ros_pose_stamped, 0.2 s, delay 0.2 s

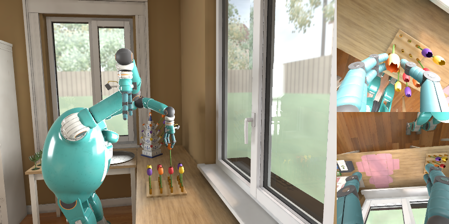R 288 -417 557, 0 0 -100, 0 100 0, 126, tips 0 -75 146, 12 74 147, -12 74 147. L 526 125 275, 1 12 -99, 47 -88 -10, 22, tips 0 22 145, 12 -17 146, -12 -18 146. Base. Camera 366 -1341 656, 10 99 -10, 99 -11 -2
right_pose: {position: {x: 0.2878, y: -0.4175, z: 0.5568}, orientation: {x: 0.000, y: 1.000, z: -0.001, w: 0.001}}
right_gripper: {position: 0.1261}
right_thumb: {thumb_x: 0.0000, thumb_y: -0.0749, thumb_z: 0.1456}
right_index: {index_x: 0.0115, index_y: 0.0736, index_z: 0.1467}
right_middle: {middle_x: -0.0115, middle_y: 0.0736, middle_z: 0.1467}
left_pose: {position: {x: 0.5256, y: 0.1250, z: 0.2755}, orientation: {x: -0.969, y: -0.239, z: -0.018, w: 0.055}}
left_gripper: {position: 0.0224}
left_thumb: {thumb_x: 0.0000, thumb_y: 0.0220, thumb_z: 0.1453}
left_index: {index_x: 0.0115, index_y: -0.0172, index_z: 0.1463}
left_middle: {middle_x: -0.0115, middle_y: -0.0177, middle_z: 0.1461}
base: {forward: 0.0000, left: 0.0000, turn_left: 0.000}

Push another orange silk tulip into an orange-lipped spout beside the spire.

right_pose: {position: {x: 0.2878, y: -0.4177, z: 0.5566}, orientation: {x: 0.000, y: 1.000, z: -0.001, w: 0.001}}
left_pose: {position: {x: 0.5253, y: 0.2377, z: 0.3250}, orientation: {x: -0.988, y: -0.108, z: -0.015, w: 0.109}}
left_gripper: {position: 0.0075}
left_thumb: {thumb_x: 0.0000, thumb_y: 0.0115, thumb_z: 0.1420}
left_index: {index_x: 0.0115, index_y: -0.0090, index_z: 0.1434}
left_middle: {middle_x: -0.0115, middle_y: -0.0090, middle_z: 0.1432}
base: {forward: 0.0000, left: 0.0001, turn_left: 0.000}
